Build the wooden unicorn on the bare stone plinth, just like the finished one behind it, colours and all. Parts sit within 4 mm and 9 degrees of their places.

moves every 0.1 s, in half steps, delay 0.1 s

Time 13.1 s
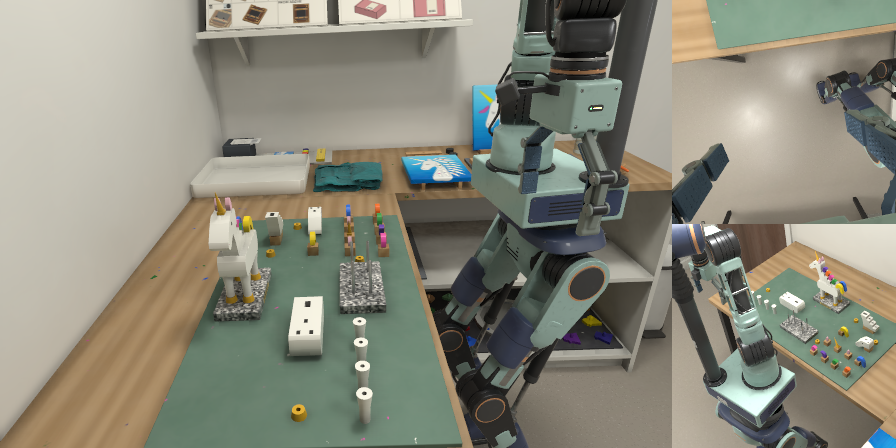C524 R572562401500600499488501599138e591458479

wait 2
Re493500503
hold
Re488500502
hold
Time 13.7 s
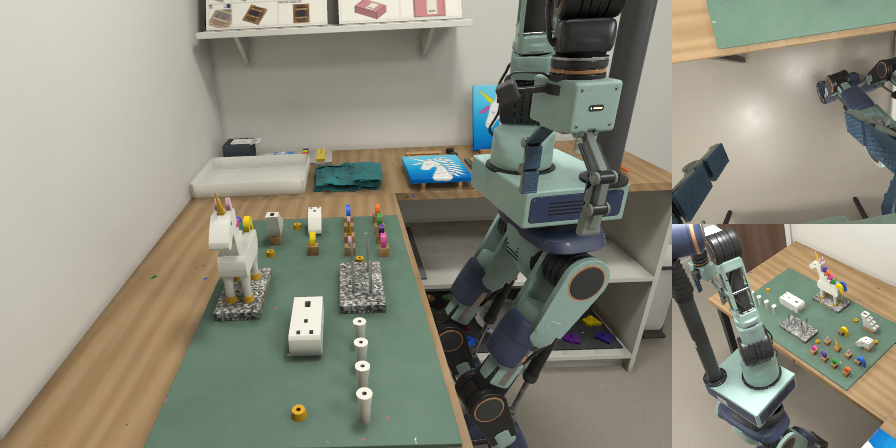C524 R572562401500600499488501599138e589458480

hold
hold
hold
B500503499
B499508497
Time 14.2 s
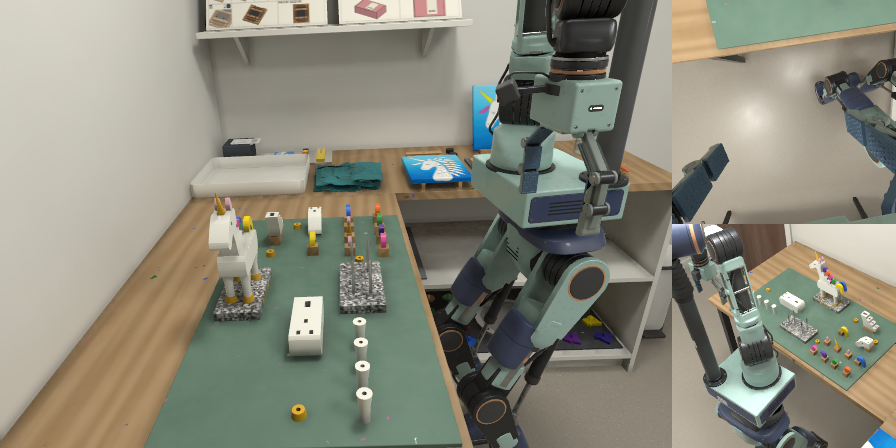C524 R572562401500600499489501599138e589458480

B499513495
B498518493
B498523491
B497528489
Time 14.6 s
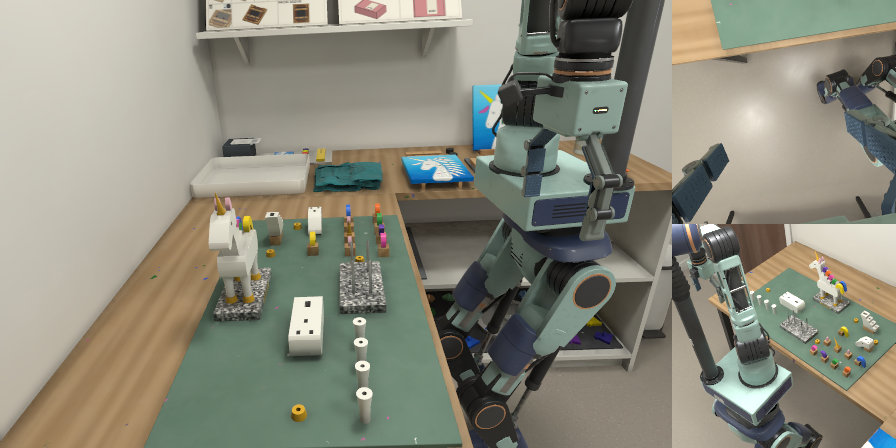C524 R571562394500600499491501600138e590458473

B497531488
B497533487
B497536486
B497537485
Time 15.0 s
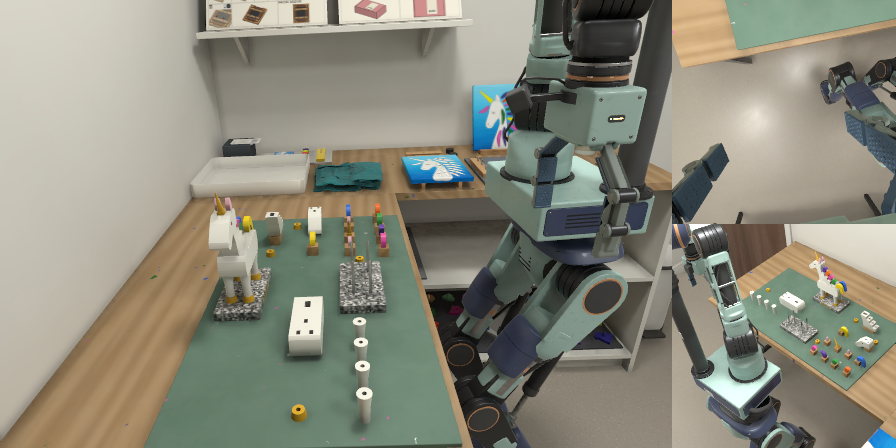C524 R570562382500600499494501600138e591458459

B497536486
B497535486
B497534486
B497532487
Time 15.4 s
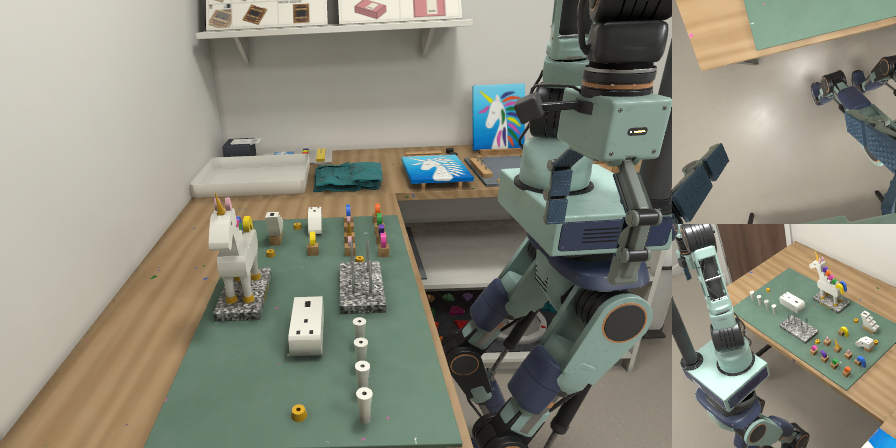C524 R568562370500600499498501600138e592458445

B497529489
B498525490
B498520492
B499515494
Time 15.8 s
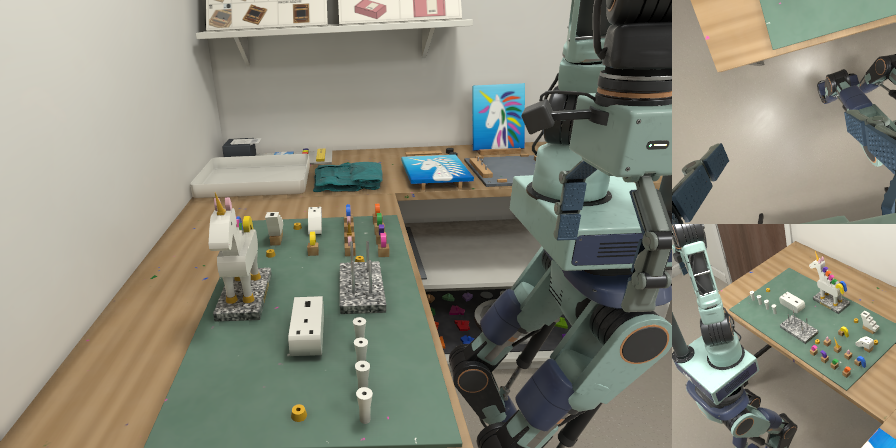C524 R565562358500600500502500600138e593458434

B499510496
hold
hold
hold
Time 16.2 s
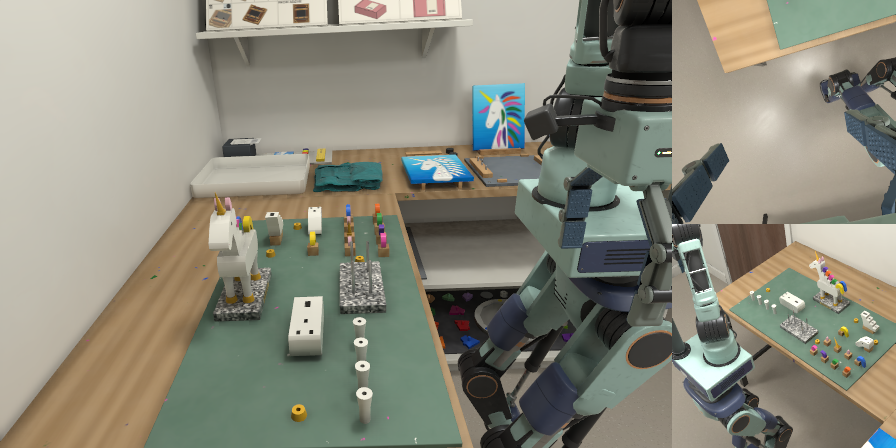C524 R565562356500600500503500600138e593458432

hold
hold
R490498502500500500460
R477498507500500500460
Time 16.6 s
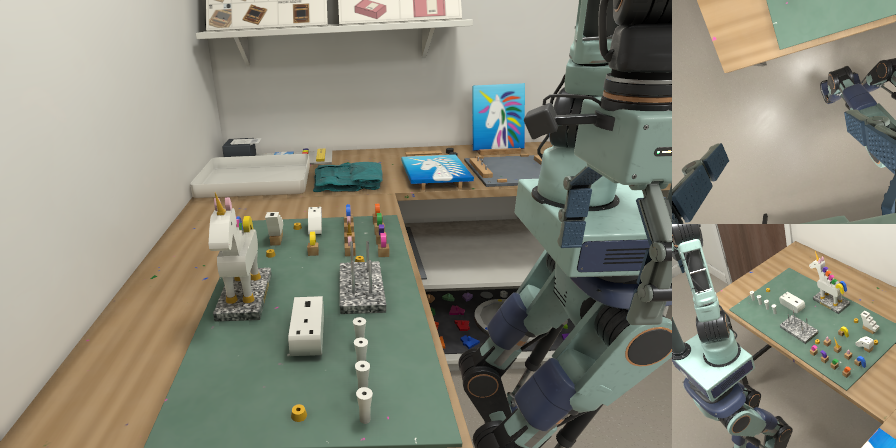C524 R565562356500600499502501600138e592458432

R457508510500500500460
R441520513500500500460
R425532517500500500460
R413538519500500500460
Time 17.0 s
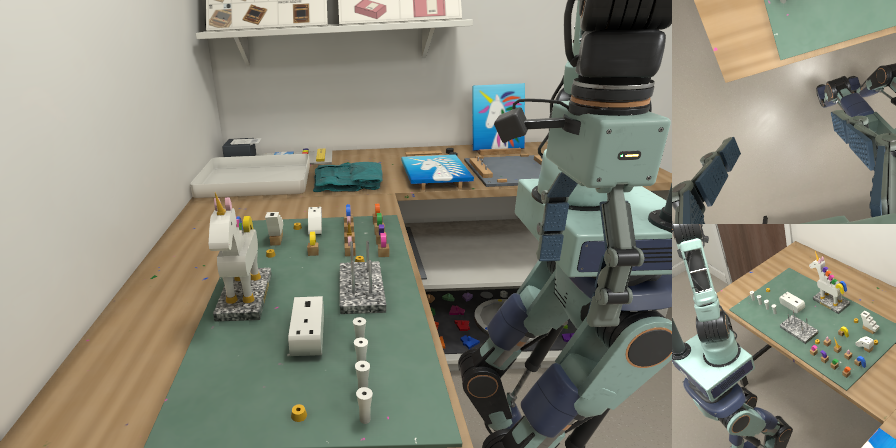C524 R552565359500600500502500600093e588459430

R411544520500500500460
R411546520500500500460
R411546520
R410548521
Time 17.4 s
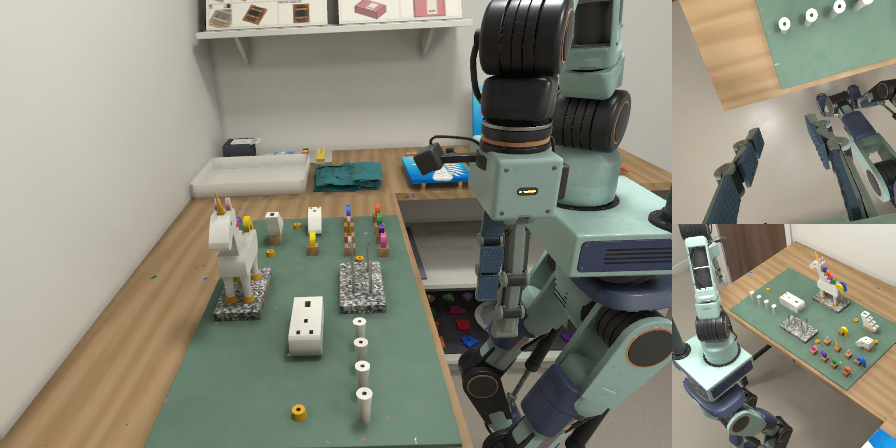C524 R535574363501600500502500600043e577464426

R413548519
R414548521499498503500
R412548522
R411548520
